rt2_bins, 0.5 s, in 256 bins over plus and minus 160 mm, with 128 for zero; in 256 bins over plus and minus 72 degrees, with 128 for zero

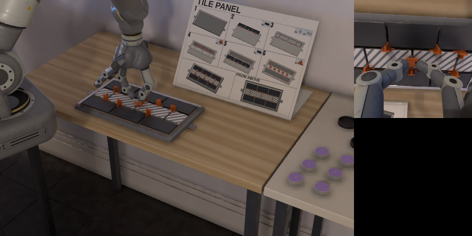R 475 68 65, 0 0 -100, -36 93 0, 13, tips 0 -20 176, 30 124 157, 0 17 178, -30 124 157. Base. Camera -239 -1129 906, 49 67 -56, 80 -60 -2

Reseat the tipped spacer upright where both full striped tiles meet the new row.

0 128 128 126 128 128 128 231 128 128 128 128 128 128 128 128 128 128 128 128 128 128 128
